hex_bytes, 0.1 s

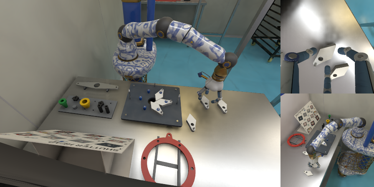R 389 579 505, 0 100 1, 99 0 15, 64, tips 0 -40 146, 35 20 146, -34 20 146. Base. Camera 620, -1 73 68, 100 1 0

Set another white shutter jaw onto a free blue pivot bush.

7FC8018488008008008D8800800800800800800800800800800800800
